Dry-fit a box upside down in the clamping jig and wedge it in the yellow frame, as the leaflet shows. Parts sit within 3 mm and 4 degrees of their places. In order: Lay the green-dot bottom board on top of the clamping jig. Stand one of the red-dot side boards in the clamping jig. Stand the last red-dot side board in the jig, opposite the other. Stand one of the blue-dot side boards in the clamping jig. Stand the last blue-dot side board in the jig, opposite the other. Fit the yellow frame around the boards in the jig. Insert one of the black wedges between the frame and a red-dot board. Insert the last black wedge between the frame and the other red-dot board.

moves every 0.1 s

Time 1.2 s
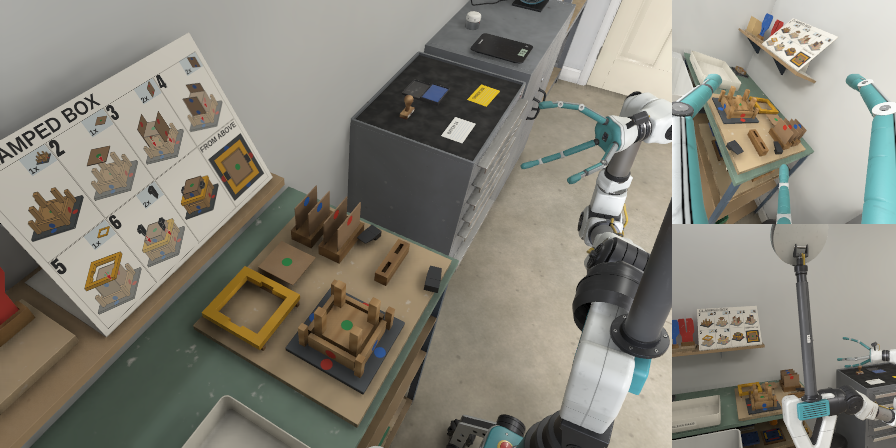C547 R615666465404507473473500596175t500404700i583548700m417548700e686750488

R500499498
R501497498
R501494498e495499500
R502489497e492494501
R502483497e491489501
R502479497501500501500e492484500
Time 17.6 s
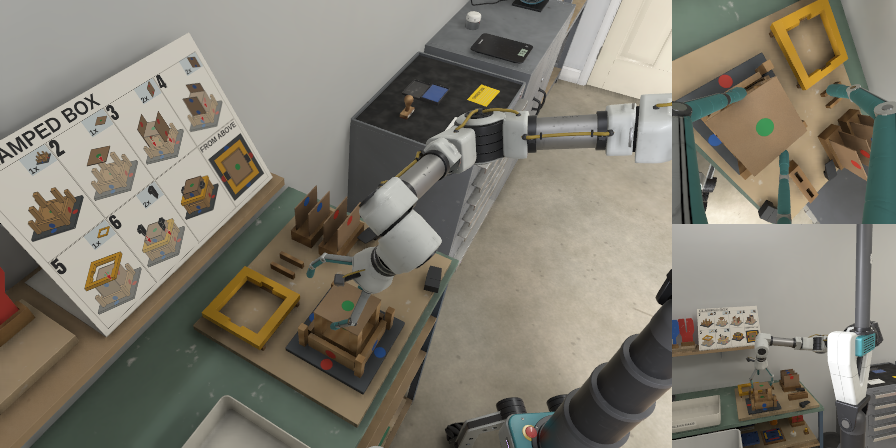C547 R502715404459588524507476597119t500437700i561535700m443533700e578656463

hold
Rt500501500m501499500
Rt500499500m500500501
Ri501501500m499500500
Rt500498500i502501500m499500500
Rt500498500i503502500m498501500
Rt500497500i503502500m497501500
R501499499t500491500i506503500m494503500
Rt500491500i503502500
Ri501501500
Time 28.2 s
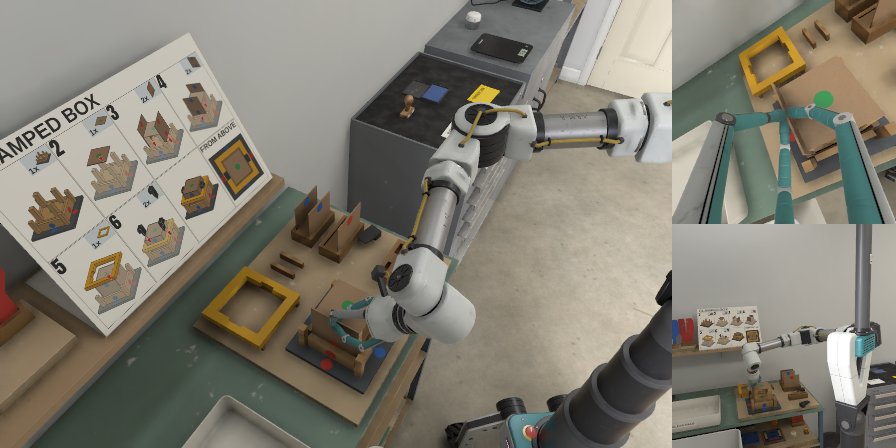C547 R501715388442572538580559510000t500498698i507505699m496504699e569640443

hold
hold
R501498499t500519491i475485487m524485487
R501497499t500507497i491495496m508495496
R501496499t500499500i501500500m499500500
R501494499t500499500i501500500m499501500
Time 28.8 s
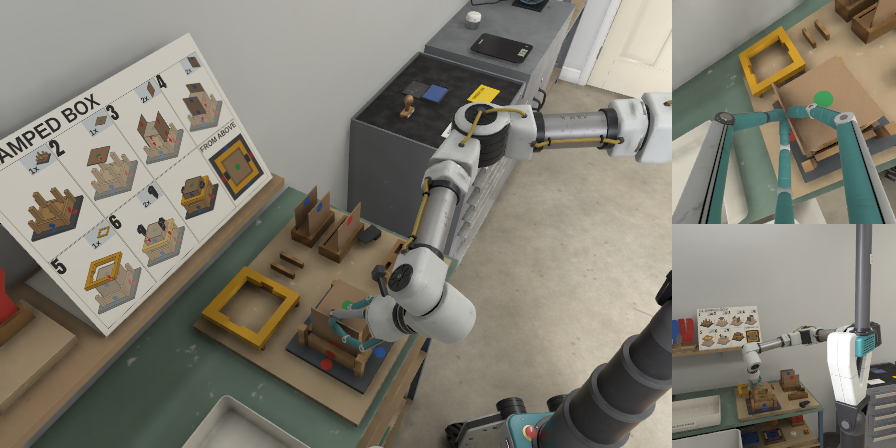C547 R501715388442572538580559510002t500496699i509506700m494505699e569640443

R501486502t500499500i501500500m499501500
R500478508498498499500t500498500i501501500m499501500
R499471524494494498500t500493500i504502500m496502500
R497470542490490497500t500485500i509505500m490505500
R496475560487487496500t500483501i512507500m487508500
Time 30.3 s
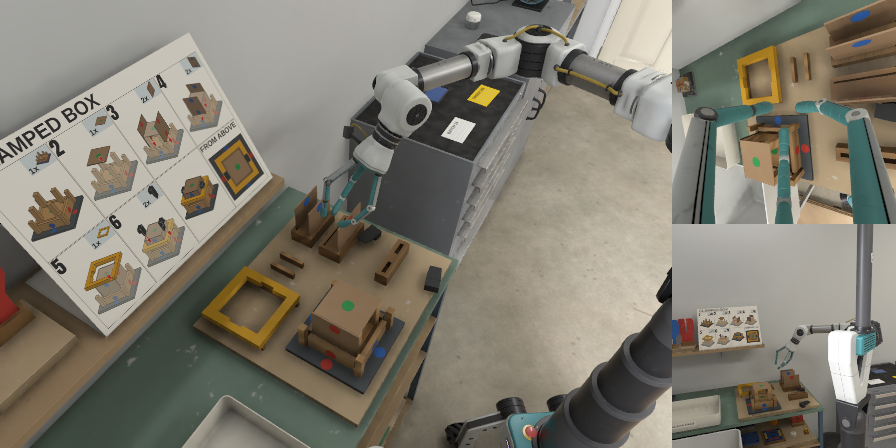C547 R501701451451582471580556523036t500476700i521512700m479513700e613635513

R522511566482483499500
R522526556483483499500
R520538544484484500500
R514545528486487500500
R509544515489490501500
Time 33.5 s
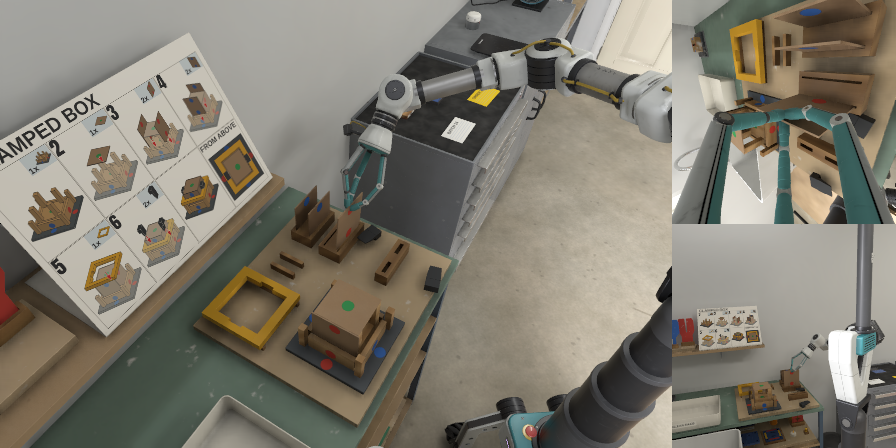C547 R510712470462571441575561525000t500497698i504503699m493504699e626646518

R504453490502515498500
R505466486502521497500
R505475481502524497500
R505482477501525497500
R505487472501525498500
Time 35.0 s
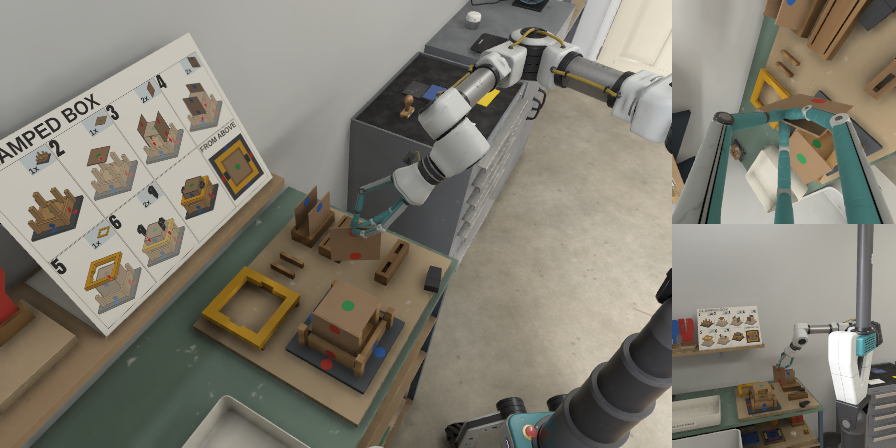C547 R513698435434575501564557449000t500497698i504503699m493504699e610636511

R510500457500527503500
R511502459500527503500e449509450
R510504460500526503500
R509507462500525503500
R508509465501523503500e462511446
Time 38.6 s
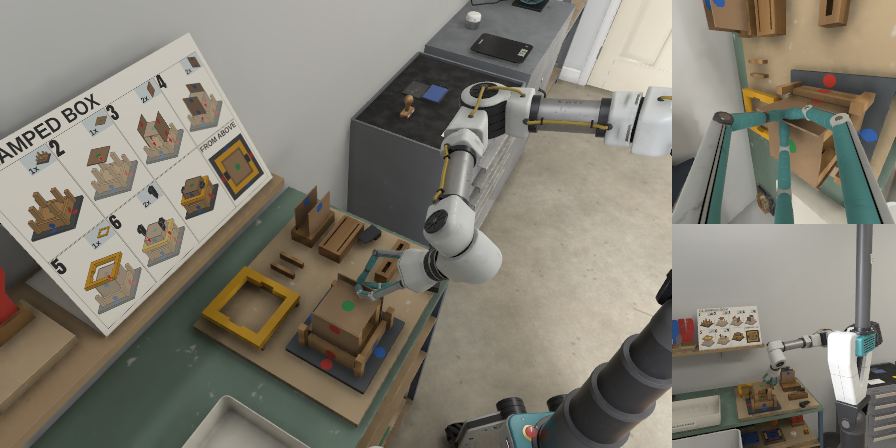C547 R516716412439573533528558423000t500495698i505503699m492505699e580648474

R501496499t500499500i501501500m499500500
R501491500498500500500t500499500i501501499m499500499
R499482502495500499500t500498499i502501499m499501499
R493473510489500498500t500491500i508504500m493504499
R485467522483500497500t500484501i513507500m488507500e522482542
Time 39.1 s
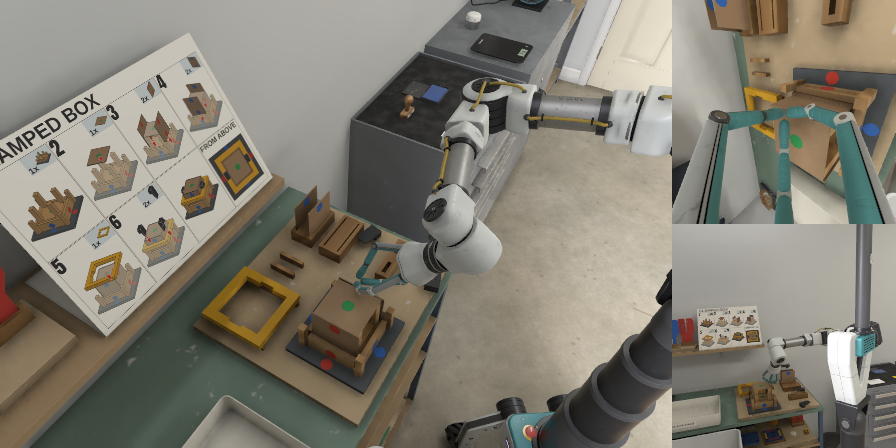C547 R515712413440575529528554421009t500490698i509505699m488507699e582646477

R475467535479501497500t500486502i512507501m490505501
R467470547476501497500t500492501m495502501
R462474555475502496500m499500500
R460478560475502496500
R460479563475502496500
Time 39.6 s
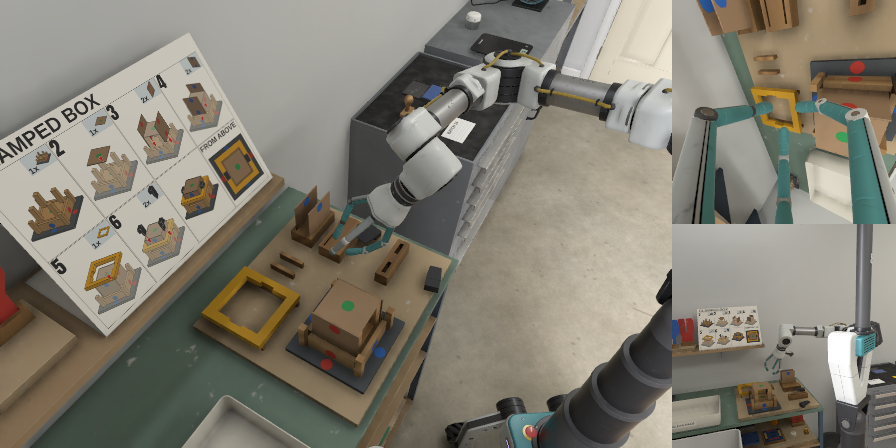C547 R503701430445584505529524407035t500476700i521512700m479512699e595641498

R462481564475502496500
R466483566475503495500
R471486567475503495500
R478492567475503494500
R486499566475503494500
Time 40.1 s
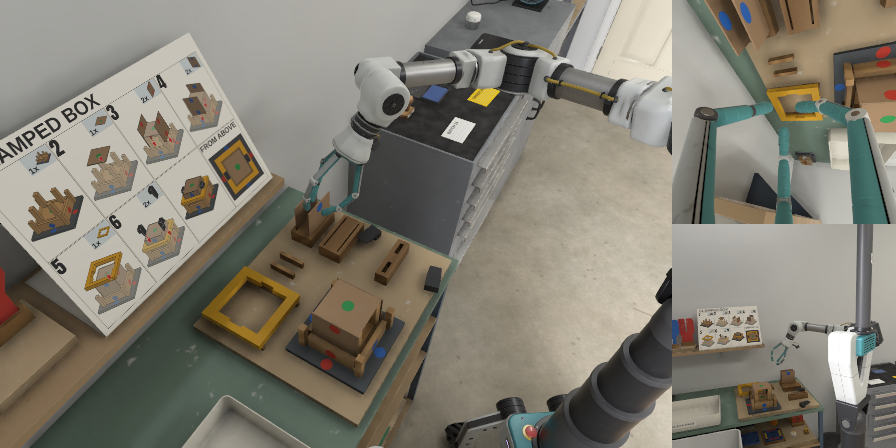C547 R489696455452585477526489404035t500476700i521512700m479512699e606642507

R494508563475504493500
R500518559476504493500
R505530552476504492500
R508541544477504492500
R508548532479503492500
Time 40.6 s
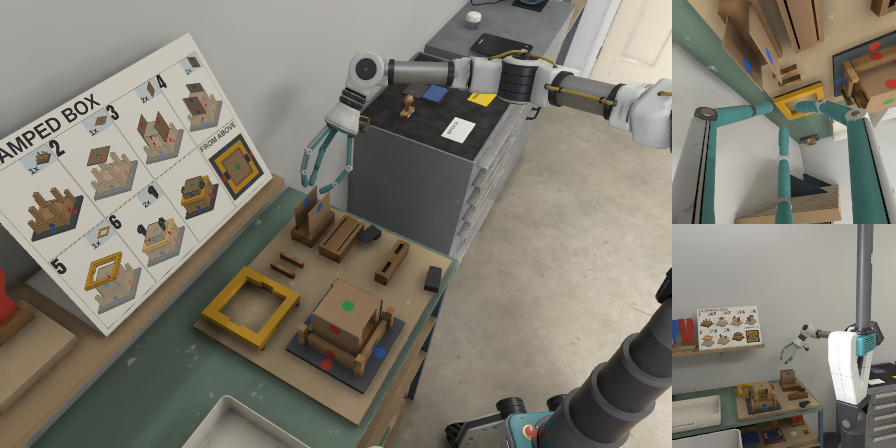C547 R489706478460576449516451414035t500476700i521512700m479512699e608652505

R507550520483503493500
R505546509488502495500
R504538502493501497500
R504527499
hold
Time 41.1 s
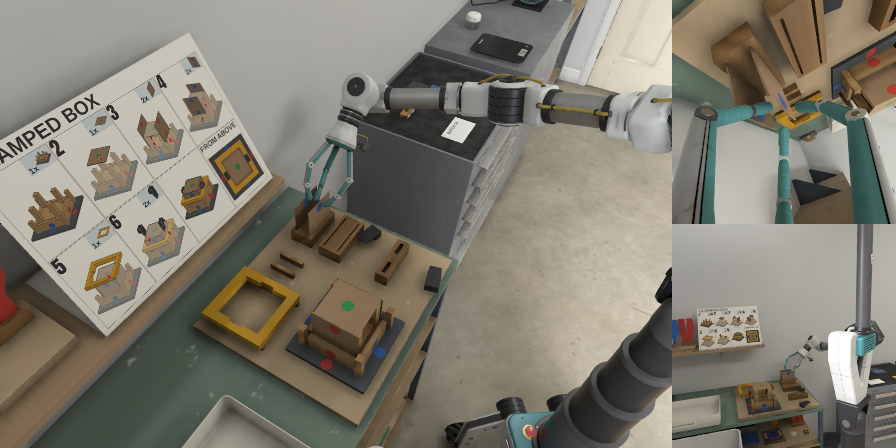C547 R491722482464570439512438422035t500476700i521512700m479512699e603659499

R503505498
hold
hold
hold
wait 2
R503497498
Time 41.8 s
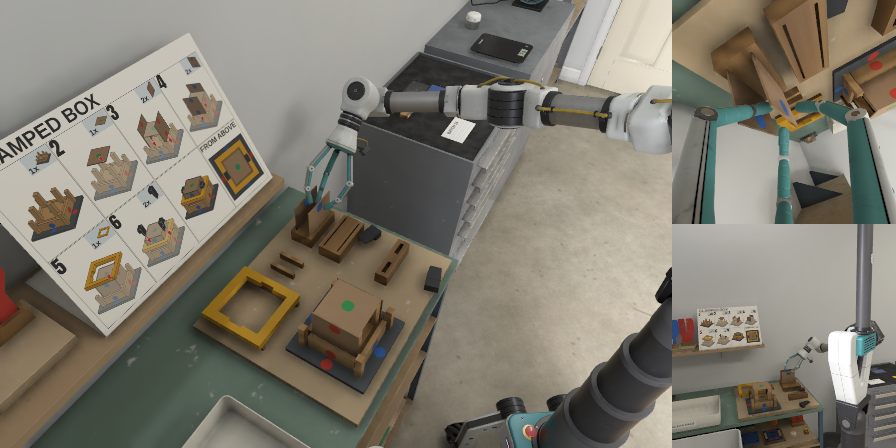C547 R491723482464571439512439422035t500476700i521512700m479512699e603660499

hold
hold
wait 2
Rt500505500i495497500m504498500
hold
Rt500505500i495497500m504498500
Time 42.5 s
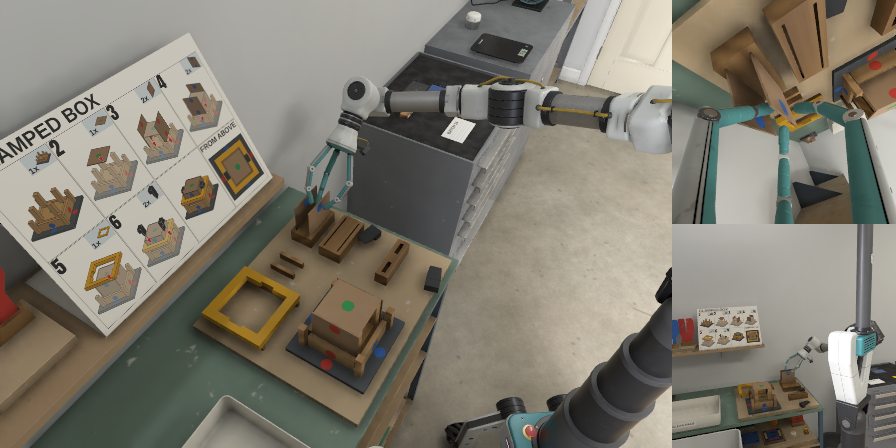C547 R491723482464571439512439422027t500480700i517510700m482510699e603660499

Rt500505500i495497500m504498500
Rt500505500i495497500m504498500
Rt500505500i495497500m504498500
Rt500505500i495497500m504498500
Rt500505500i495497500m504498500
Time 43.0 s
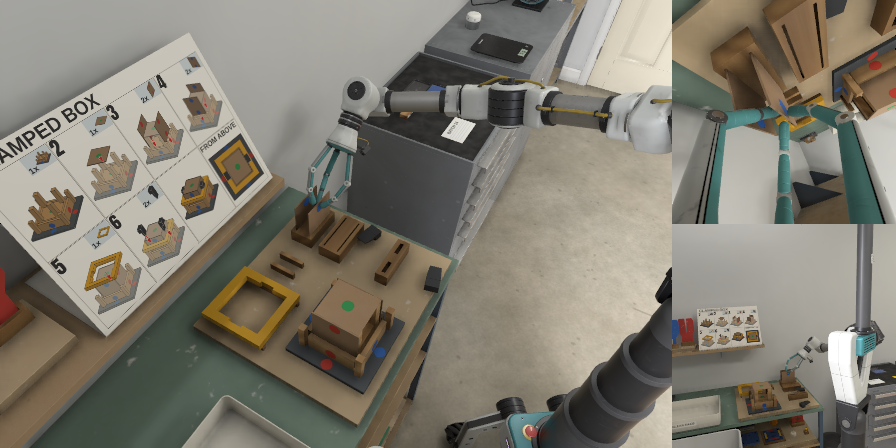C547 R491723482464571439512439422012t500488700i510506700m488507699e603660499

Rt500505500i495497500m504498500
Rt500505500i495497500m504498500
Rt500499500i499499499m504497500
Rm500499500
Rt500512495i485491493m511494495
Rt500523491i472484487m523487488
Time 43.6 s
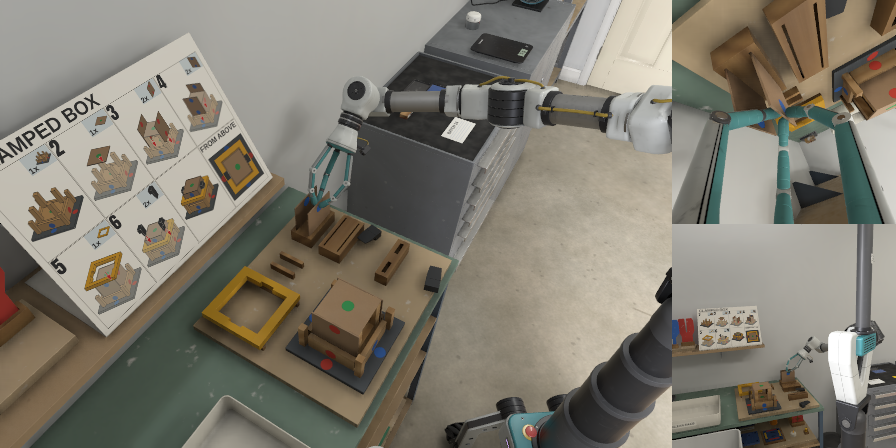C547 R491723482464571439512439422002t500492699i507504700m493503699e603660499

Rt500528487i464479479m532483482
Rt500525489i464477479m529484484
R502491498
R502478498i466478480
R502462497
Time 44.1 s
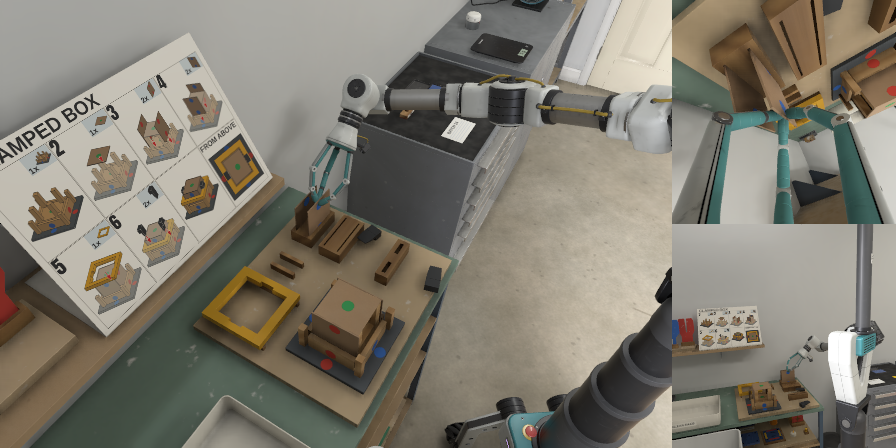C547 R491720482464571439512439422000t500495698i506504699m496501697e604659500

R503447495
R503441486
R503443474
R503453458500499499500t500525488i469476480
R503467444
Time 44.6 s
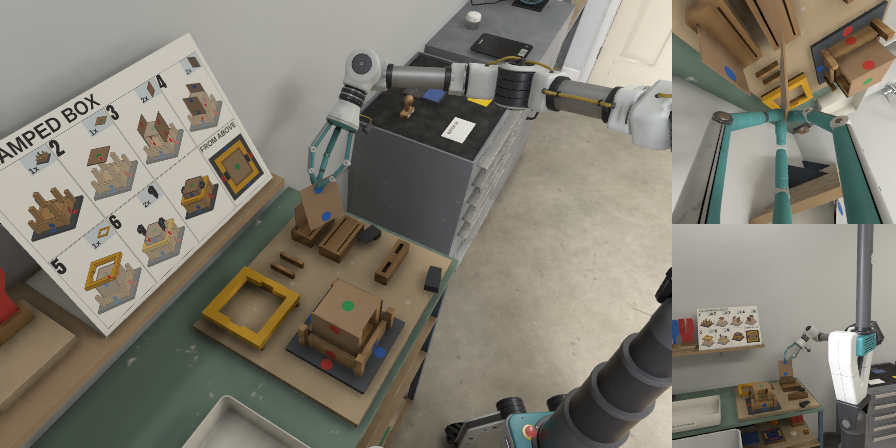C547 R491698471464571439512439422000t500495698i501506699m494498697e607651506

R503479435499498499500
R504489430
R504495428499498500500
R504498428499498499500
R504498428499497499500e487503488
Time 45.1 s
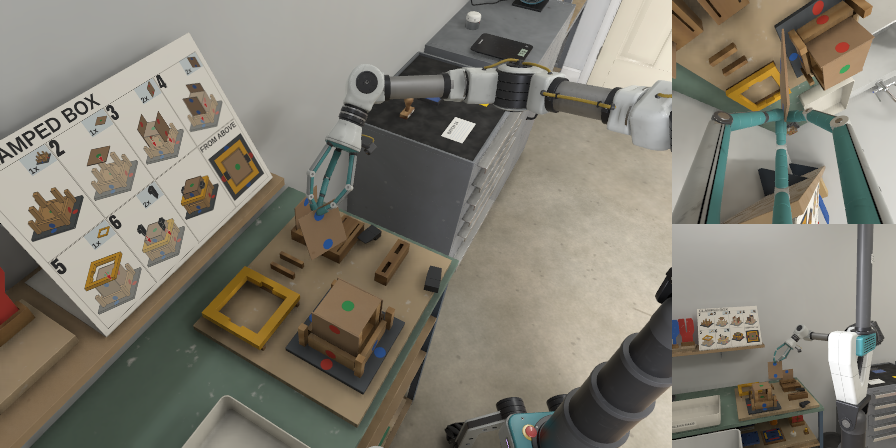C547 R492696445466571438513438422000t500495698i501506699m494498697e606652504

R505495428499497499500
R505493429499497499500
R505491431499497499500
R504492438
R502492448
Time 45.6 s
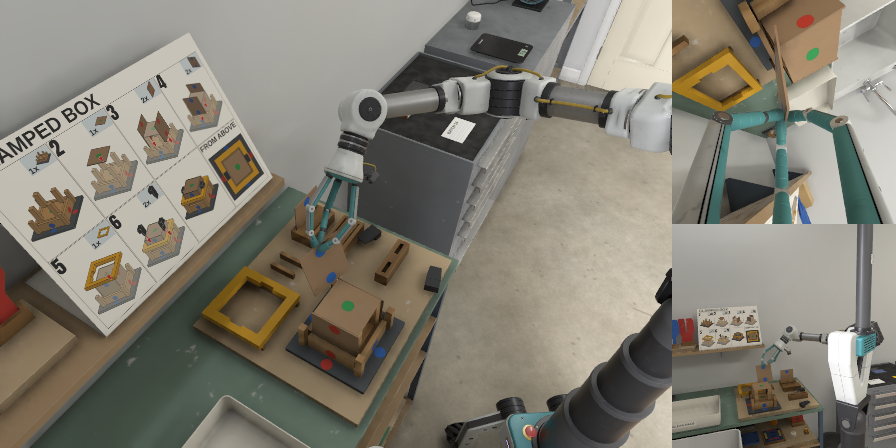C547 R493694418470571436515437424000t500495698i502506699m494499697e599652498

R502494463
R502495478
Rm530487484
hold
R502499498
hold
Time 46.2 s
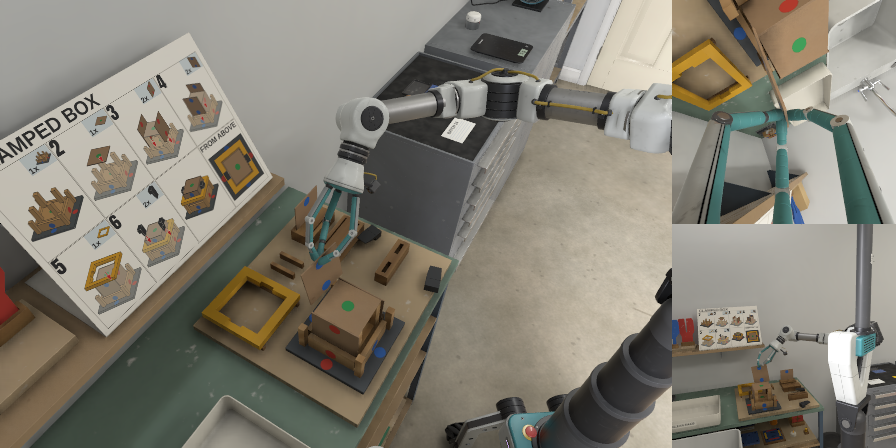C547 R494693411470571436515437424000t500495698i503506699m495499697e596652495

hold
Ri468476480
R501499499
Rt500525489
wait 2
R495496506499497501500
R489493513498494503500
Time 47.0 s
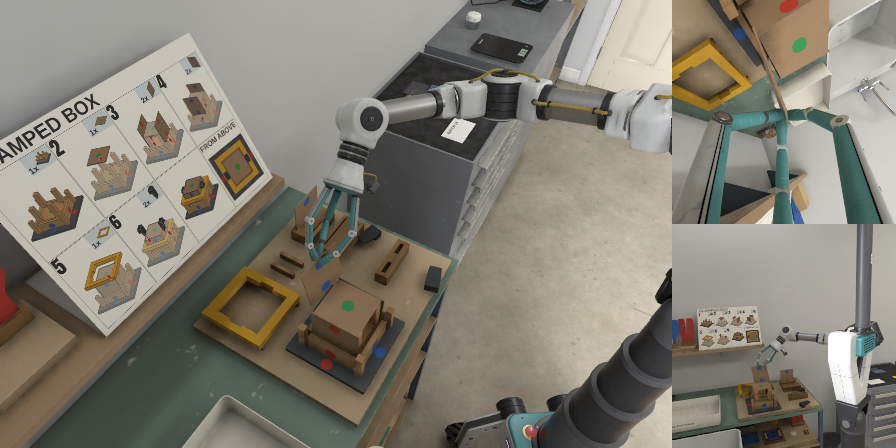C547 R493693411470571436516437424000t500495698i503506700m495499697e596652495

R485493518496490505500
R487495516495487506500
R496499506494486506500i472474480
R506502494494486506500
R513506486495488505500
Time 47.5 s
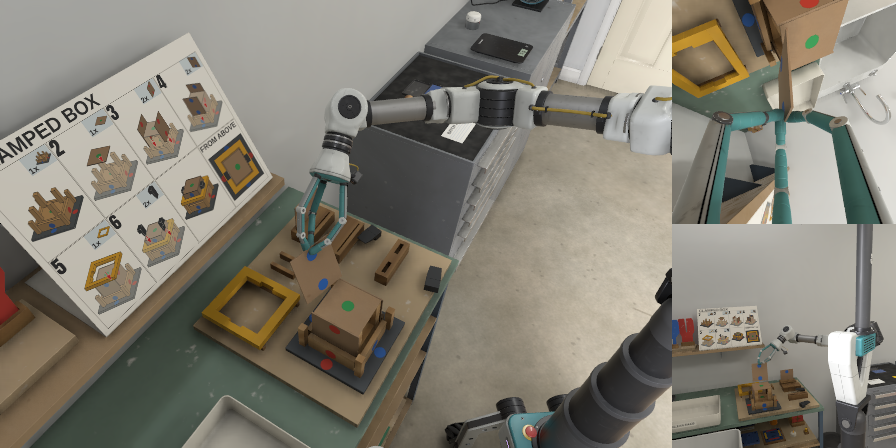C547 R490692415477564427532434432000t500495698i500506699m494498697e593655490

R515508484495491504500
R511506488497494503500
hold
hold
hold
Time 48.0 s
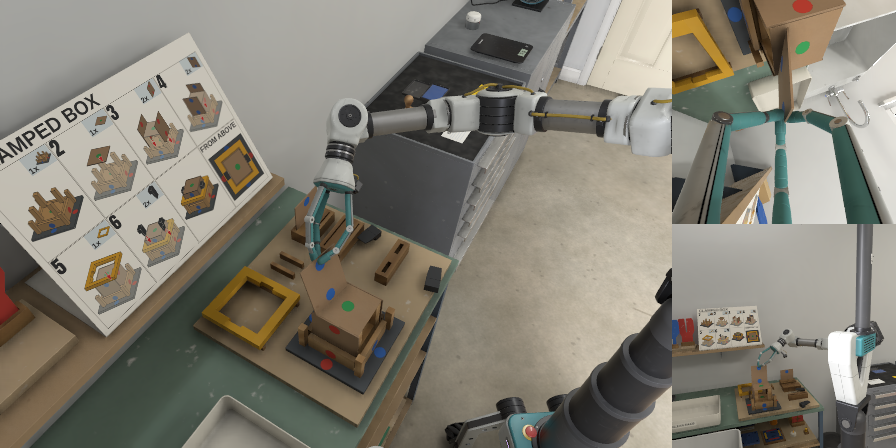C547 R493694411481560422541433438000t500496698i500506699m494498697e594659490

hold
hold
R498489504502498502500
R496478508504495505500
R495470510506492510500
R497473509508489513500
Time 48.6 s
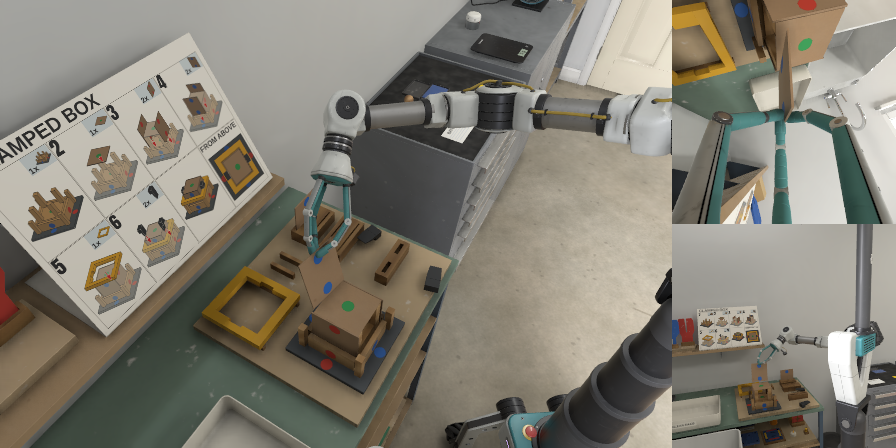C547 R492689413482562423546437438000t500495698i500506699m494497697e592656489

R501491501510488515500
R504510494510488514500
R507522488509489512500
R508523487507491509500
R507515490504494506500
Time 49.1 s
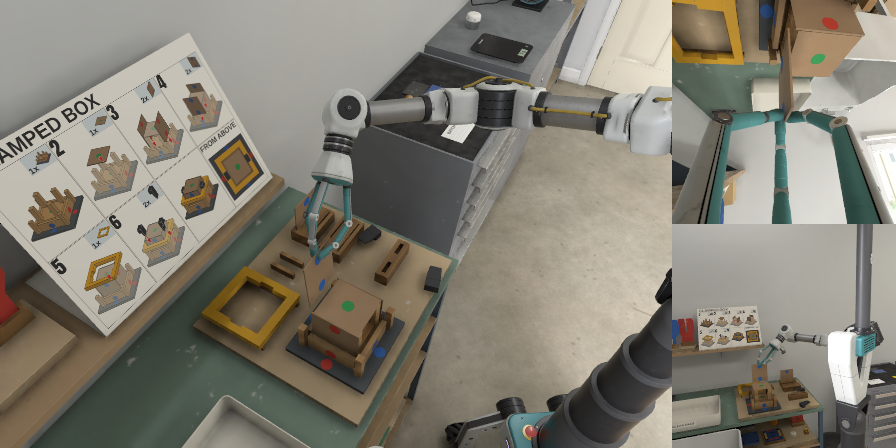C547 R493692412482568428566454440000t500495698i500506699m494497697e592655489

R505507494
hold
hold
hold
R504498497502501501500
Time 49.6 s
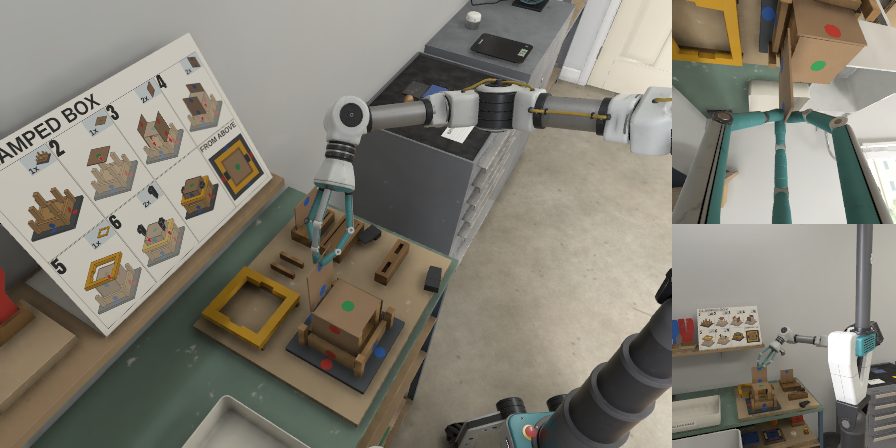C547 R494694411482568429569457441000t500495698i500506699m494497697e592655489

R507497495503501502500
R509497495
R508497495
R504499495
R500499494
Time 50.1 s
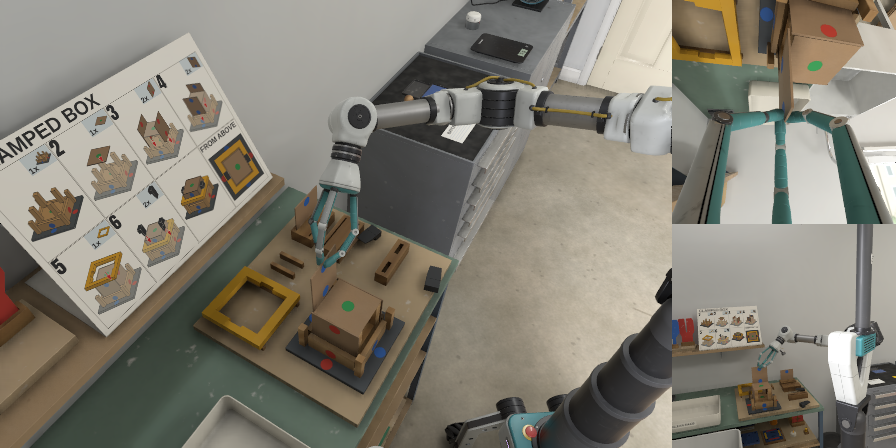C547 R496694410480570431569460440000t500495698i500506699m494497697e593655491

hold
R500498496
R503498497500502500500
R505498497500504500500
R506499497500505500500
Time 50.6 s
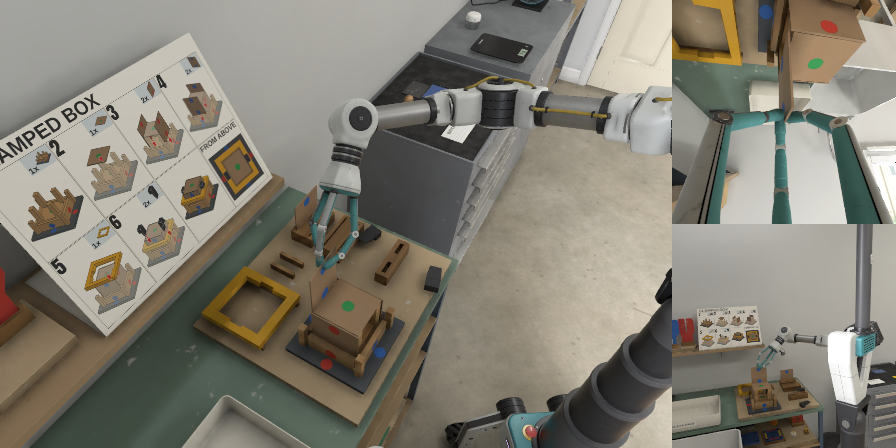C547 R496694409479570431567460438000t500495698i500506699m494497697e593655491

R505499498500505500500
R504504499500504500500
R503510500
R502518500
R502525500500500501500
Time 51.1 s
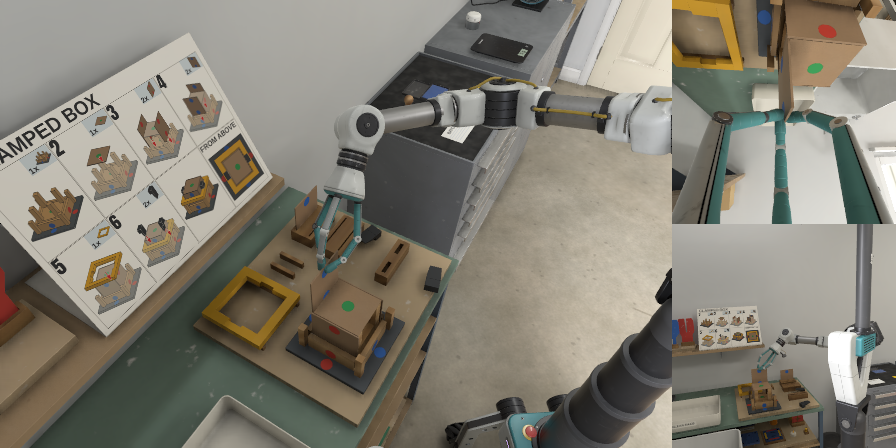C547 R496698409476570432565460435000t500495698i500506699m494497697e596656493

R501530499
R502533499501500501500
R502533498501500501500
R502530498
R502527499501500501500
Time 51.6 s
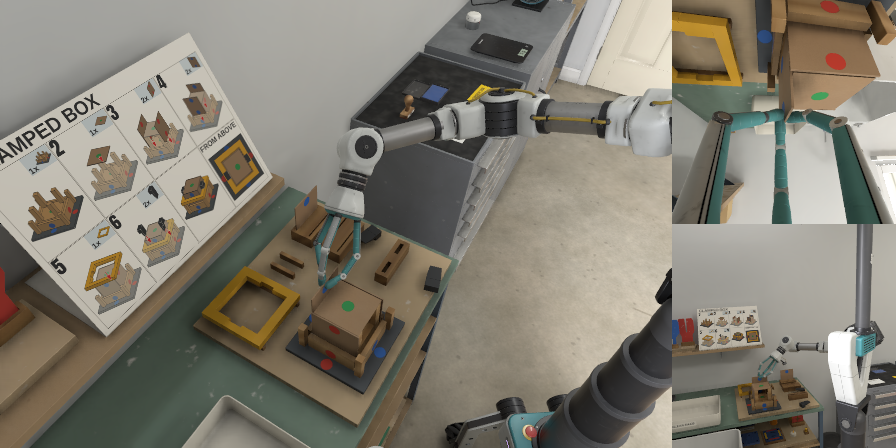C547 R497711409475570433565461435000t500495698i500506699m494497697e597662492

R502522499
R502515499501500501500
hold
hold
hold
hold
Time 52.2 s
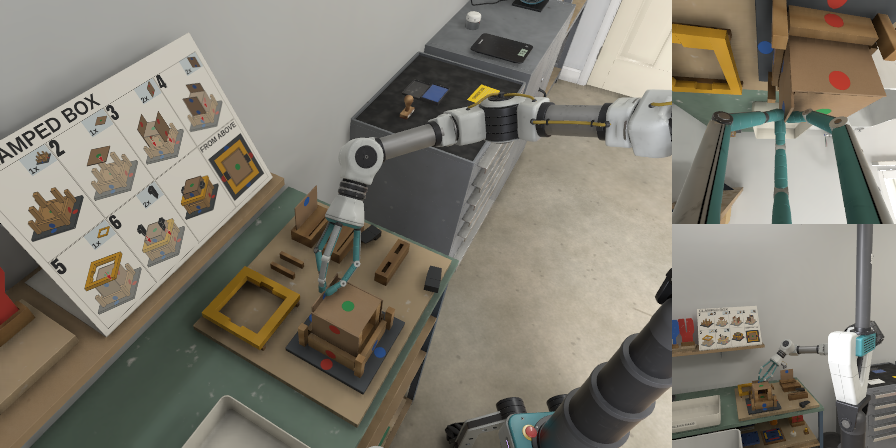C547 R497717409475570433566462435000t500496698i500506699m494497697e598664491

Re500497501
Re498489504
Re497481507
Re496476508
Re495474507
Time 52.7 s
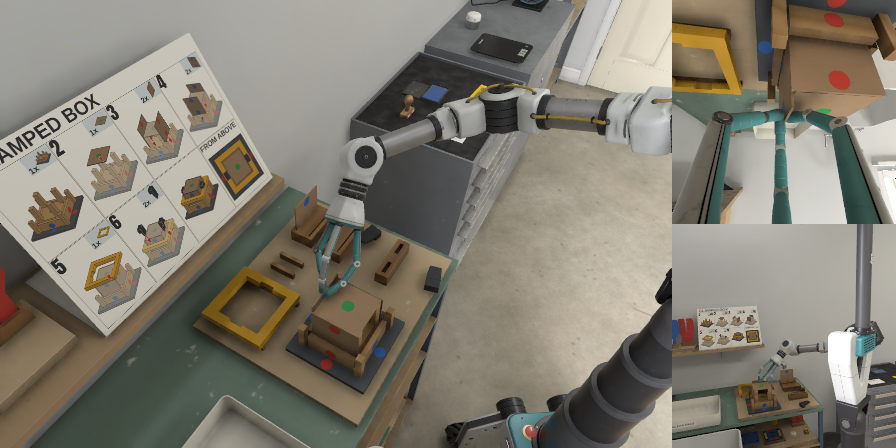C547 R497716409475570433566462435000t500496698i500506699m494497697e597659493

Re496475506
Re495477504
Re495478503
Re494477502
Re495476502
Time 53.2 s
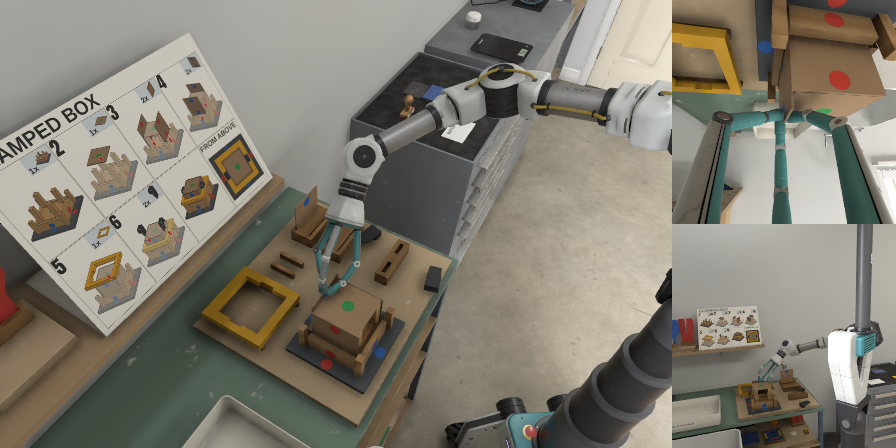C547 R497716409475570433566462435000t500496698i500506699m494497697e595649495

Rt500521491i475480484m526490487e495477501
Rt500509497i490490495m511496496
R501497500t500499500i501500500m500500501
R502496499t500499500i501500500m499500500
R501495499t500499499i502500499m499501499
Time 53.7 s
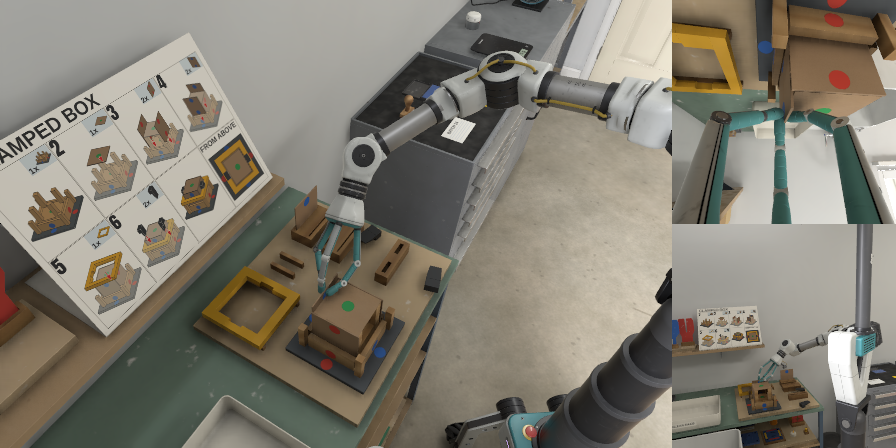C547 R497716409475570433566462435003t500493698i502508700m491498698e594643495

R501489502t500499499i502500499m499501499
R500482506500500501500t500497500i504501500m497503500
R496477521501499503500t500490501i514504500m492508501e505489508
R492476538502497505500t500485501i518505500m488512501
R488480553503496506500i513503500m492509501
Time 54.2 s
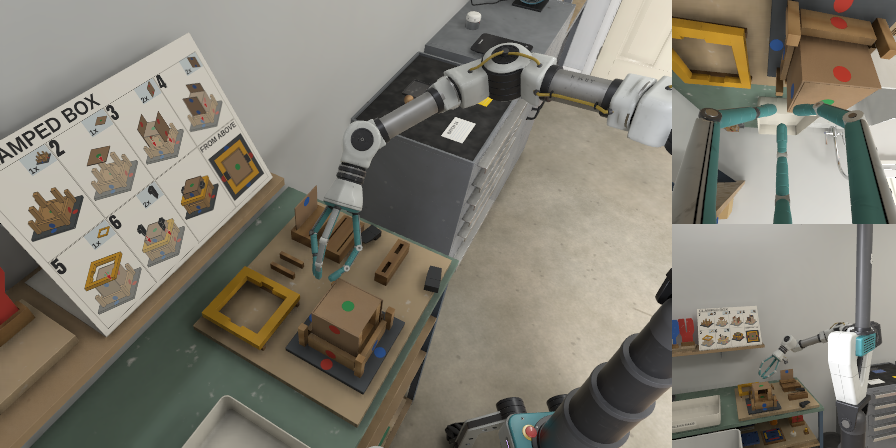C547 R495709417473570434568465436030t500479699i518512699m481508698e595639498

R486486562503496506500m496505501
R485490565503496506500t500498501m499502501
R484493566503496506500
R483494567503496507500
R482493566504496507500
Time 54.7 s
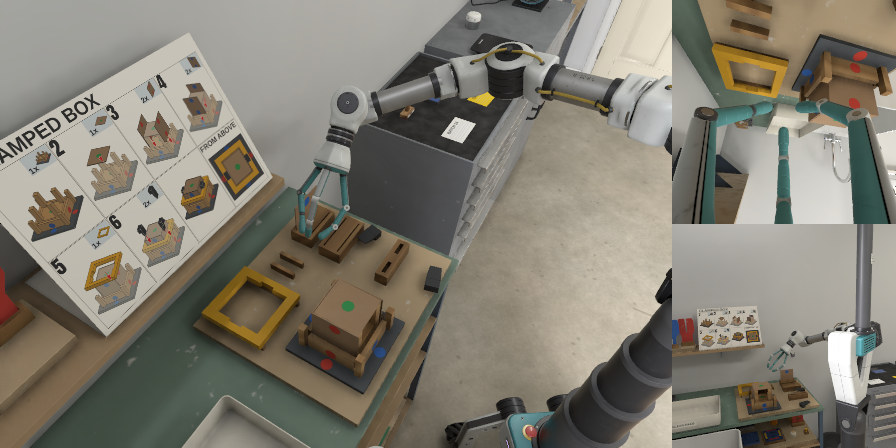C547 R487706444471570435575474439036t500475700i521513699m479512699e598640500

R483493566504496508500
R484493565505495508500
R489498566505495509500
R494503565506494510500
R503514562506494511500
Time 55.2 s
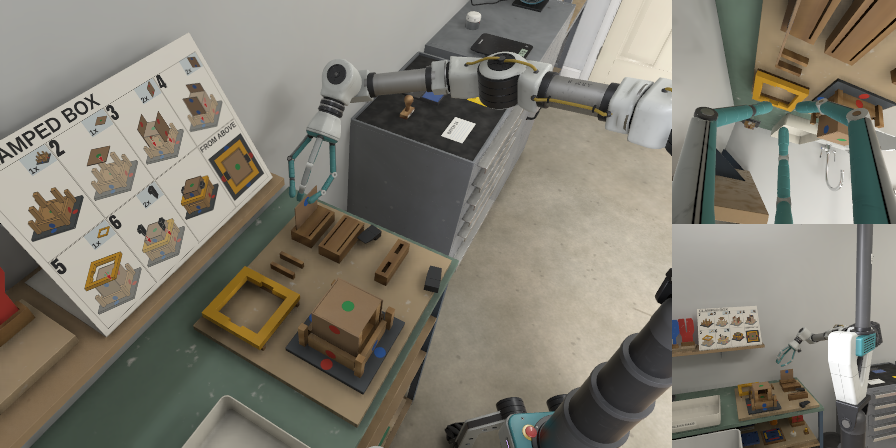C547 R481706471467570437581487443036t500475700i521513699m479512699e593643495

R510523556507493511500
R512525540506495509500
R510521523504497506500
R507517508
R506514502501499502500
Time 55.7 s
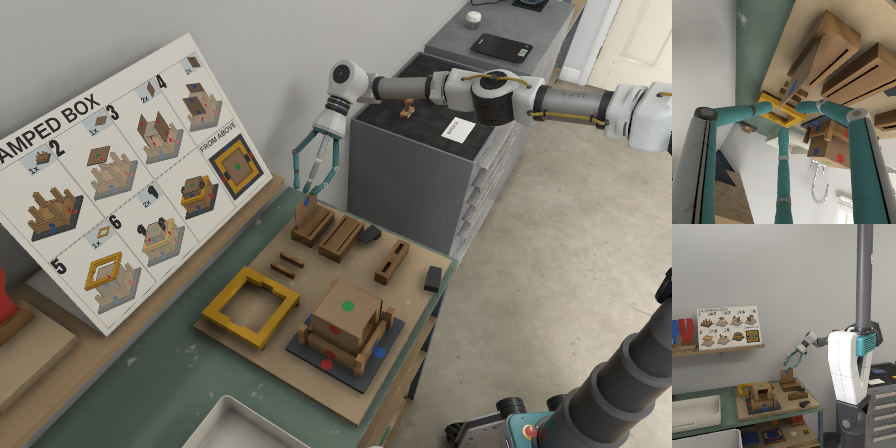C547 R483715486464570439585498448036t500475700i521513699m479512699e591650490

R505512499501499502500e493516482
R505510497e500510495
R505509496501499501500e505502505
R506510499e506496508
R507512500501501500500e505499508
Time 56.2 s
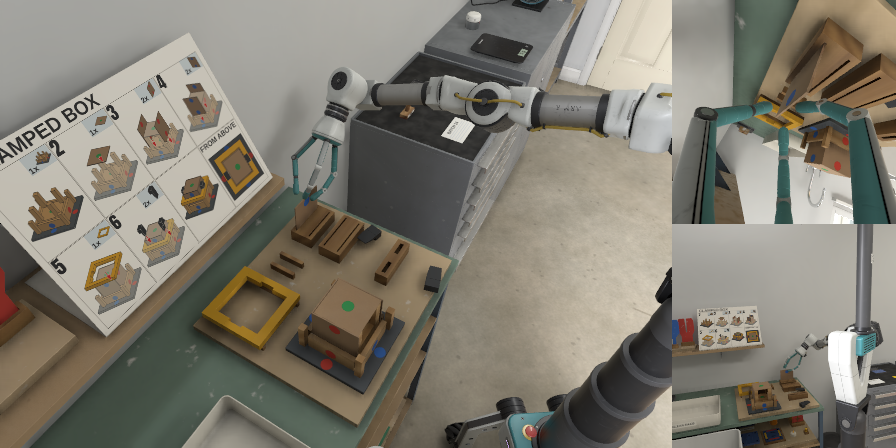C547 R483721486464571439586500450036t500475700i521513699m479512699e589653486

R508513502e505504504
R507508500
hold
R506499496
hold
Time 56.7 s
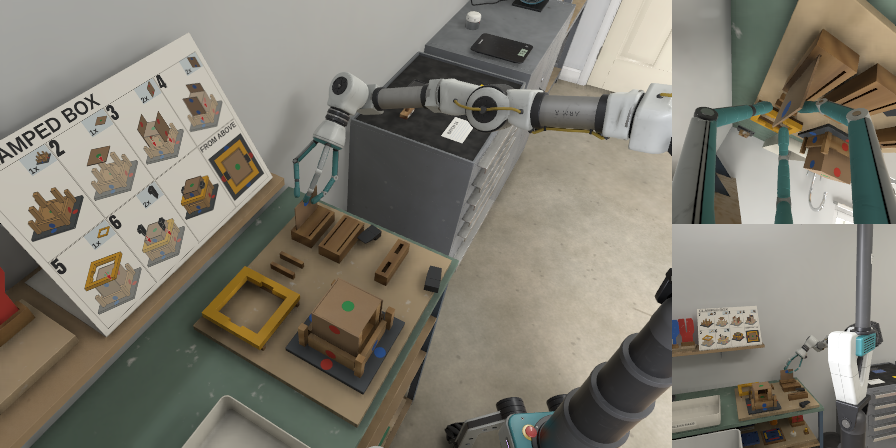C547 R483723487464571440586500448036t500475700i521513699m479512699e590655486

hold
hold
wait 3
R507496495
hold
hold
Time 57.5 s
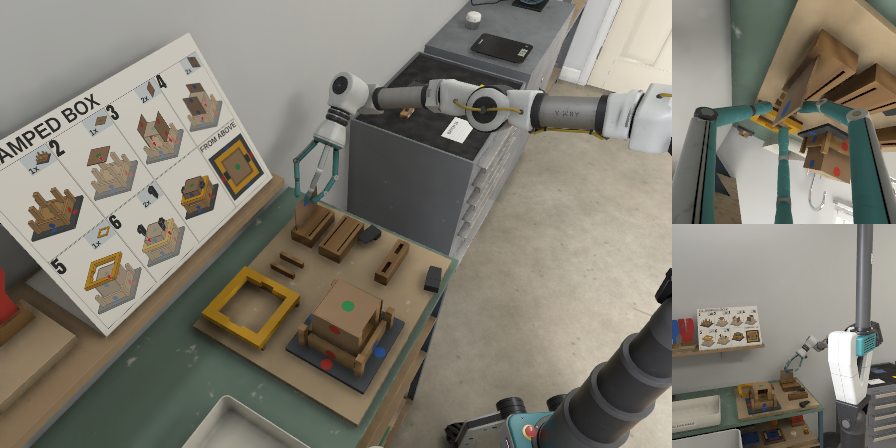C547 R483723487464571439586500449036t500475700i521513699m479512699e590655486

hold
Rt500501500m501500500
Rt500506500i497497500m505498500
hold
Rt500506500i497498500m504498500
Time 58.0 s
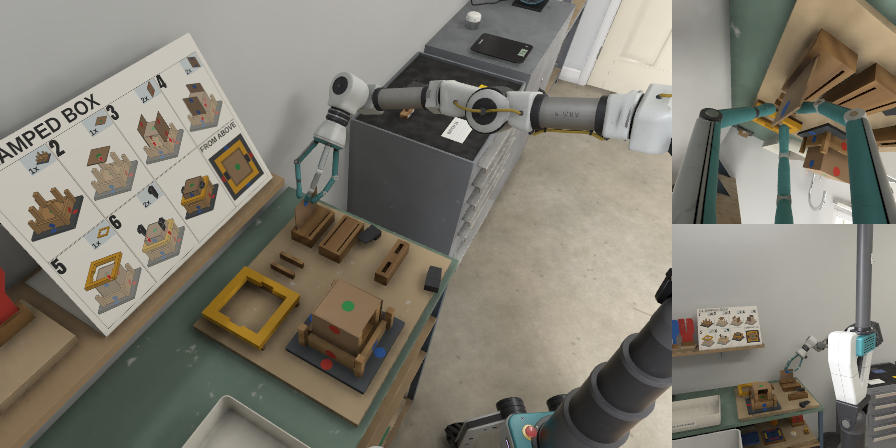C547 R483723487464571439586500449026t500481700i518510699m483510699e590656486

Rt500506500i496498500m504498500
Rt500506500m504498500
Rt500506500i496498500m504497500
Rt500506500i496498500m504497500
Rt500506500m504498500
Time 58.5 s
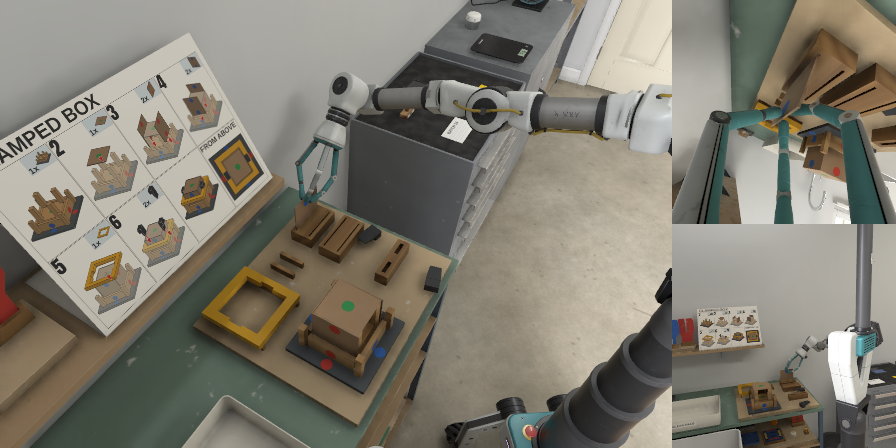C547 R483723487464571439586500449011t500491700i512507699m489506699e590656486

Rt500506500i497498500m504498500
Rt500501500i497498501m501500500
Ri496498500
Rt500500499i495497500m499499500
Ri495496499
